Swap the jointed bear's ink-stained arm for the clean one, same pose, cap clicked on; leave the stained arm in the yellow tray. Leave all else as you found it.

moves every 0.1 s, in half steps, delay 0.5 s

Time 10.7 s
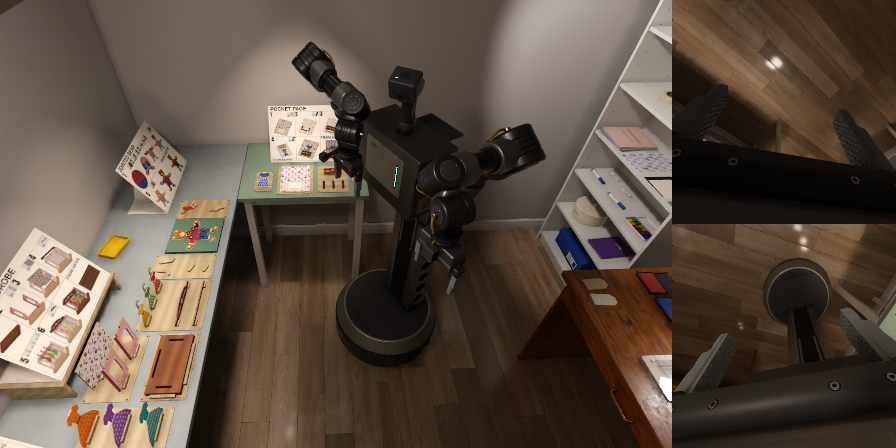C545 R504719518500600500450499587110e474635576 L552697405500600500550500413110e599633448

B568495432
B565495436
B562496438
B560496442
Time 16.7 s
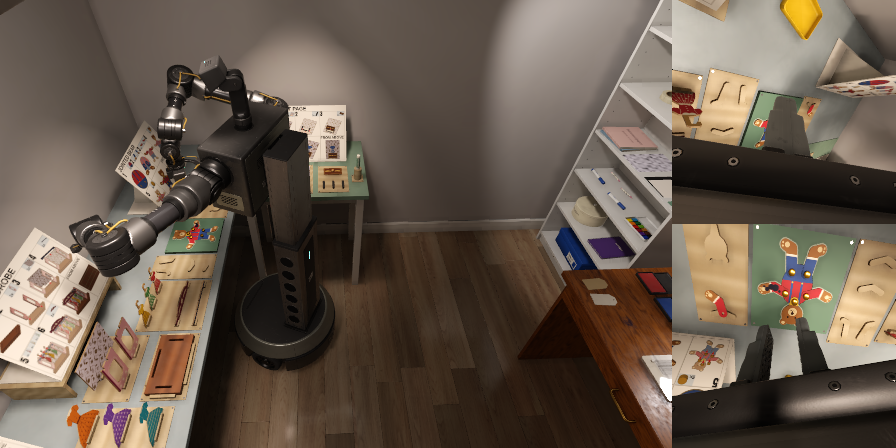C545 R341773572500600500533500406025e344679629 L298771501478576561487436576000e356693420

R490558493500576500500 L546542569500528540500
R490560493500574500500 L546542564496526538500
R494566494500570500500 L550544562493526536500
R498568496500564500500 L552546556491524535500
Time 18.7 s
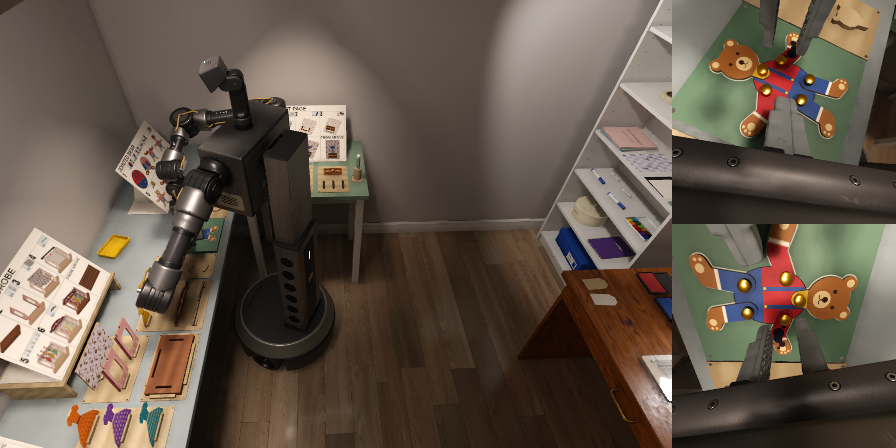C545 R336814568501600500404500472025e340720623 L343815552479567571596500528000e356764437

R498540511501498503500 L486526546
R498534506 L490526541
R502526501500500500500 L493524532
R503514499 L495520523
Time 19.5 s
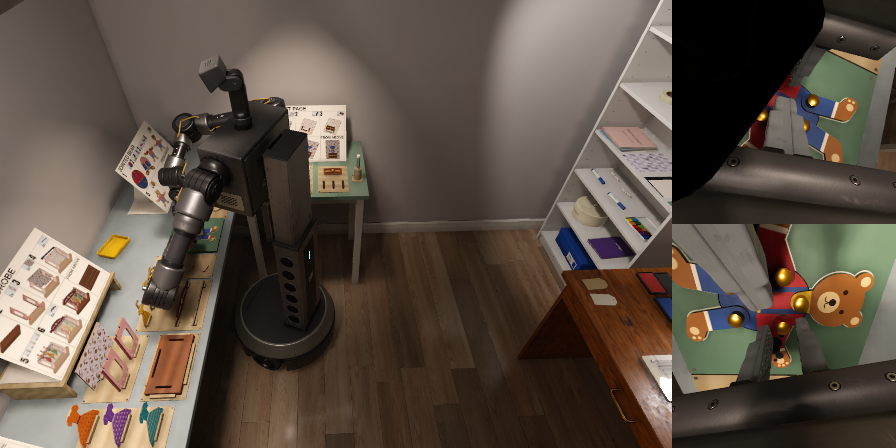C545 R335825571500600500404500472025e341727624 L340821563479567571596500528000e354774447

R500500500500500500474
hold
hold
hold
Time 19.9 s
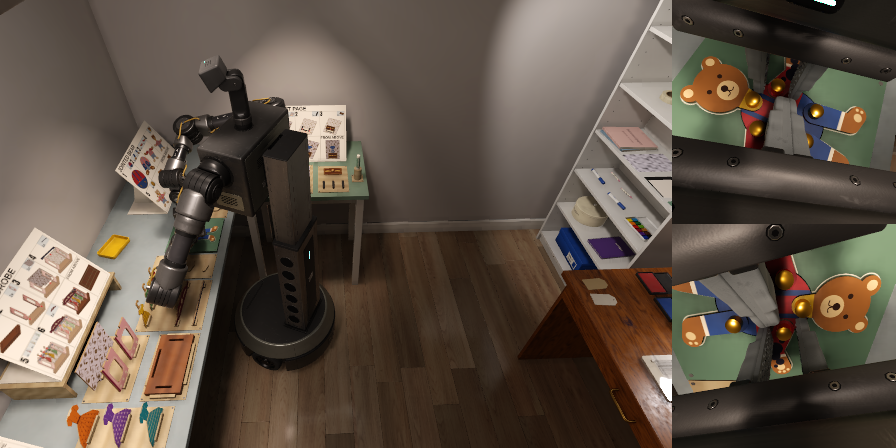C545 R336827570500600500404500472025e341729624 L339825566479567571596500528000e354778450

hold
hold
L500506500
L500512500502500501500
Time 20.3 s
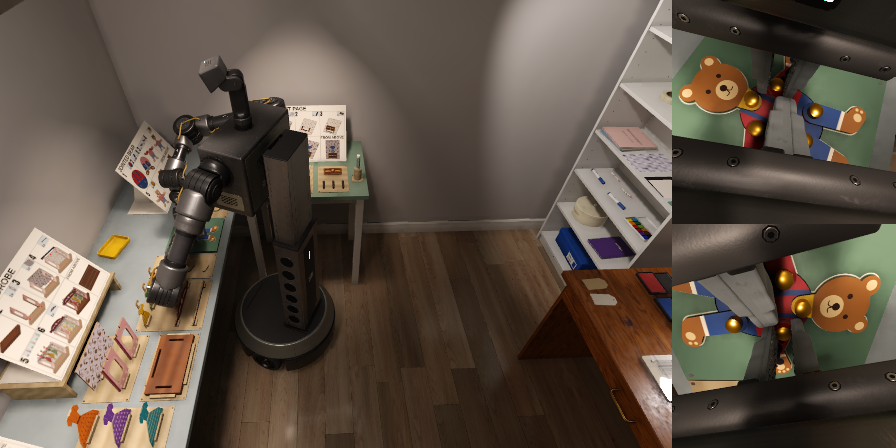C545 R336827570500600500404500472014e341729624 L339825566479567571596500528000e354778451

L500512500
L500512500
L500516500
L501520498
R500496500e498490496
R500494500
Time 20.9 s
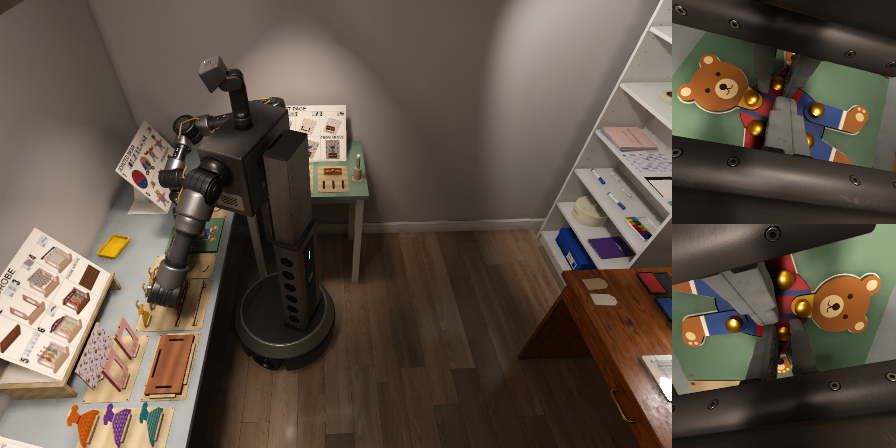C545 R336827570500600500404500472014e341729624 L339826566479567572596500528000e355778450

R500490500
R500488500
R500488500
R497488501
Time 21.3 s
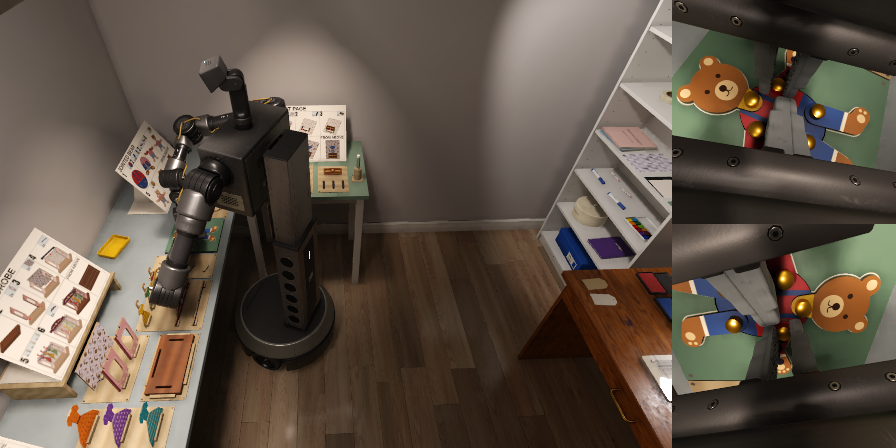C545 R336827570500600500404500472014e341729624 L339826567479565573596500528000e356779450

hold
hold
hold
hold
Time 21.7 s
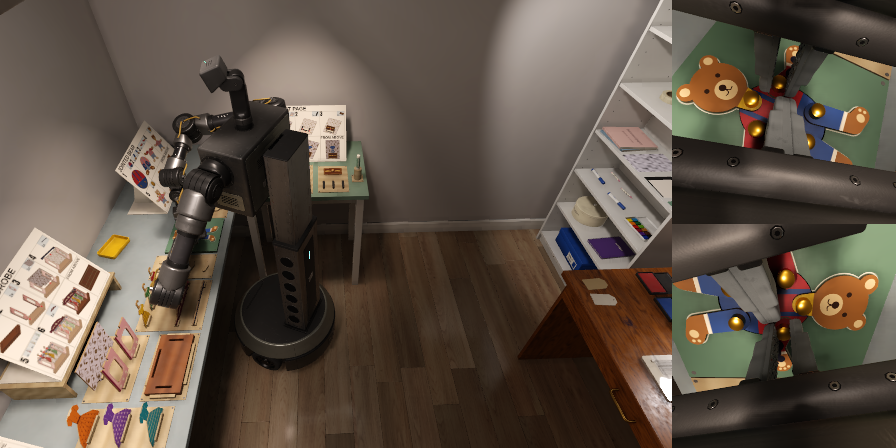C545 R336825570500600500404500472014e341727624 L339826567478565573596500528000e356779450

hold
R497500501
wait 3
R494490520 L501498498
R490480544 L501478498489502498533
R490478573 L498468511479508498500
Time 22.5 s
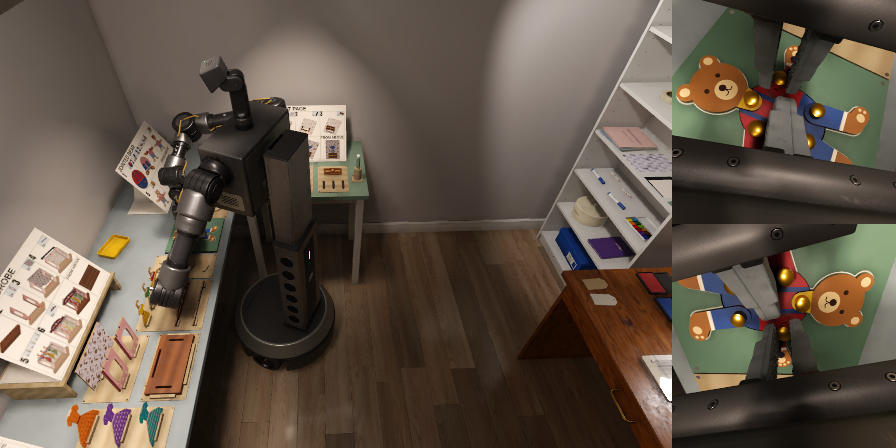C545 R336823570500600500404500472014e341726624 L339826567478565573596500528000e356779450

R495486595 L499474516467512502500
R498492597 L499484516462516504500
R501496589 L497492512462518504500
R500496587e513480575 L492496509461522505500
R501496597e520480585 L490498508456526505500e356404693
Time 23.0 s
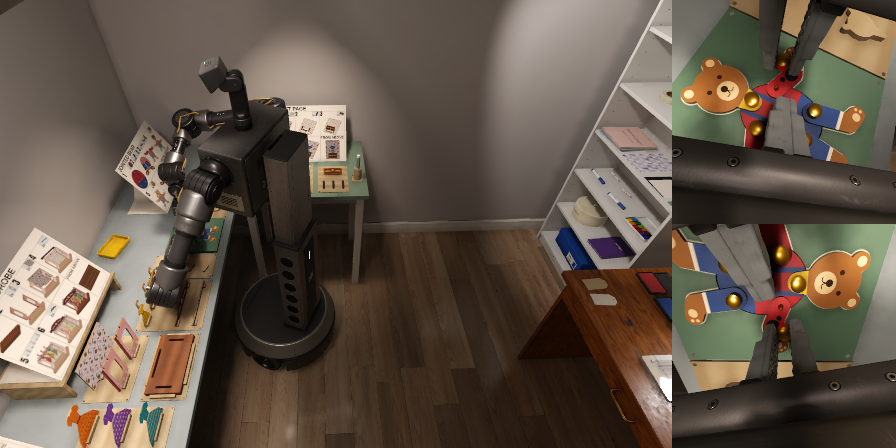C545 R334821576500600500404500472014e340724628 L340823566480568570596501527005e354778450

R502494606e528484595 L489496509450530503500e376376699
R502494614e536484598 L489492509447534501500e410364683
R501494615e541482594 L491490511449534497500e445372656
R502494614e545482592 L493490507453532495500e470388629
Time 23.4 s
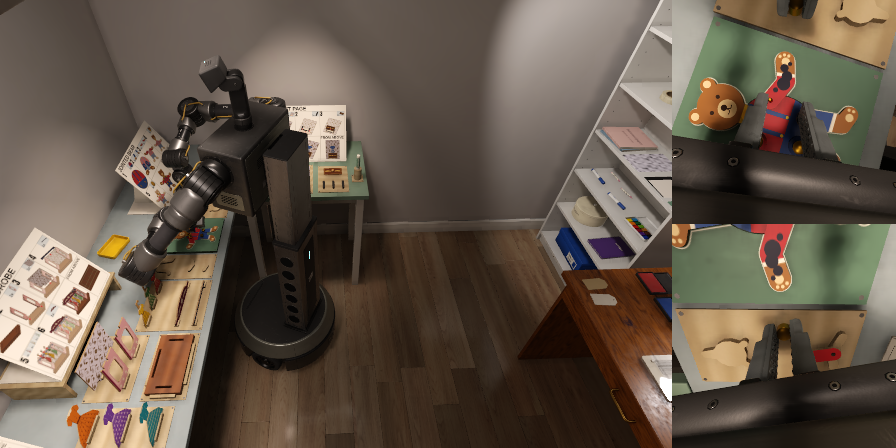C545 R334819596500600500404500472014e342721647 L340820570485583553599509514033e327772470

R501494611e551484586 L495490504461528494500e488408602
R500494613e553484580 L498492503473520494500e499438571
R501496611e554484574 L499494504483512496500e501466542
R500494605 L501498503492506497500
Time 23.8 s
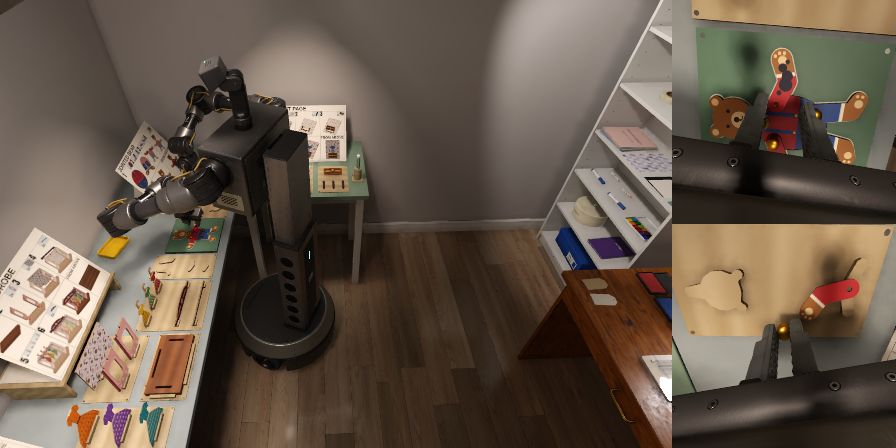C545 R334818619500600500404500472014e347717666 L338819572493596526599511488033e302750507

R500494594 L500500500
R500496569502500501500
R499498545
R500498522
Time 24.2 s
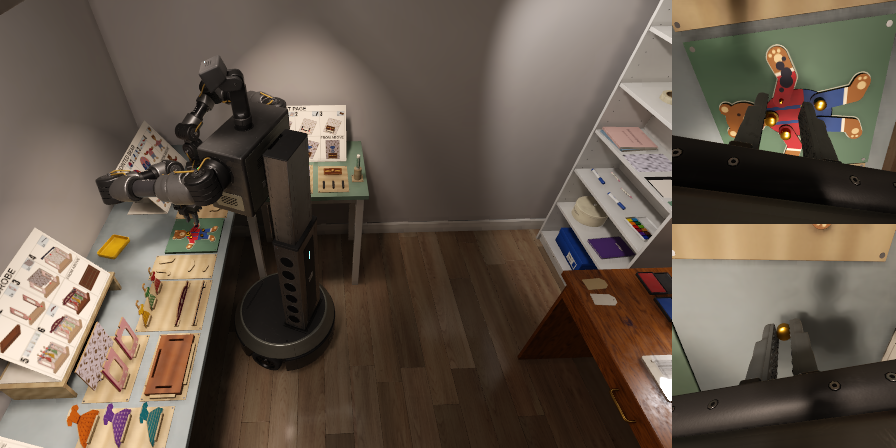C545 R334816643500600500404500472014e358713685 L337817573499600502595502469033e299731529

hold
hold
hold
hold
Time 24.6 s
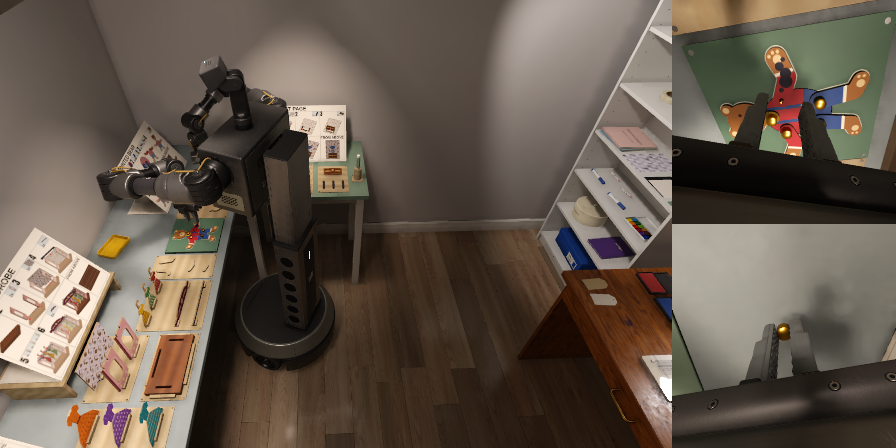C545 R334815661500600500404500472014e368711697 L337817574500600500595500467033e299729531

hold
R501500498
hold
hold
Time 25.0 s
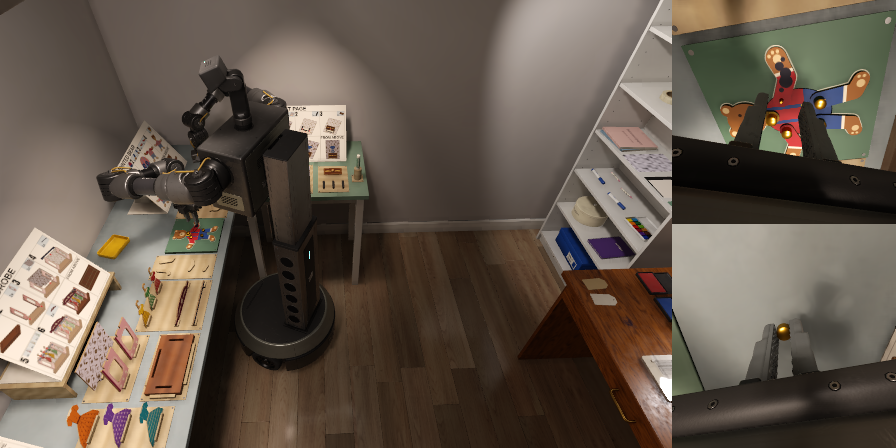C545 R334815663500600500404500472014e369710698 L337817574500600500595500467033e299729531

L500518500e501498506
L500534500e502496511
L500538500e505498515
L499534502e504500512
L498528499e504504508
L501522498
L500512500
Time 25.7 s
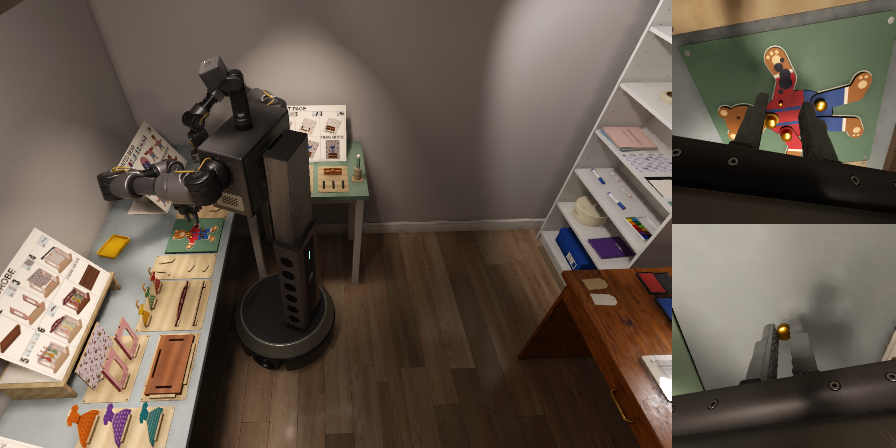C545 R334815663500600500404500472014e369710698 L337820574500600500595500467033e299729532

L500504500
hold
L500500500500500500467
hold
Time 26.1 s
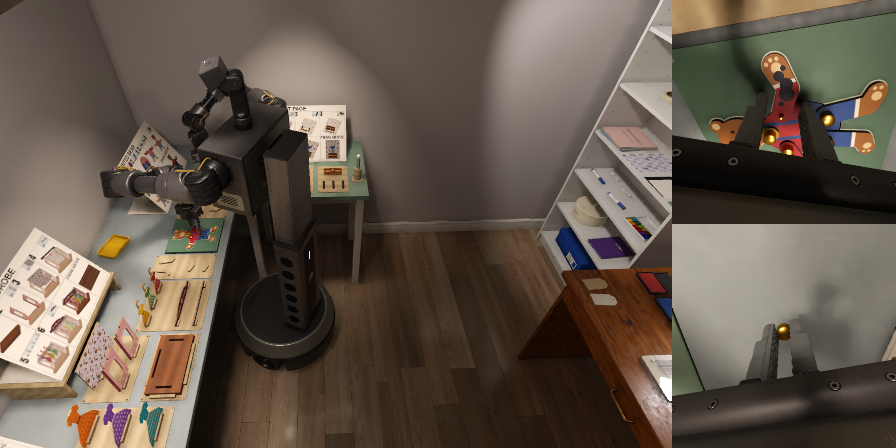C545 R334815663500600500404500472014e369710698 L337827574500600500595500468033e300729534

hold
hold
hold
hold
hold
